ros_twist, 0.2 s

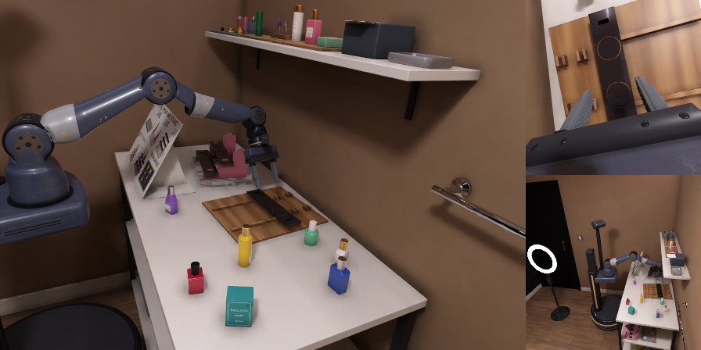R 706 -217 96, -2 -48 -88, -100 3 0, 66. Base. Camera 8 -1103 605, 56 73 -40, 81 -58 7

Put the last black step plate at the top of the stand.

twist: {linear: {x: -0.005, y: -0.012, z: -0.011}, angular: {x: -0.01, y: -0.01, z: -0.16}}
gripper: {position: 0.066}
cmd_vel: {linear: {x: 0.000, y: 0.000}, angular: {z: 0.00}}
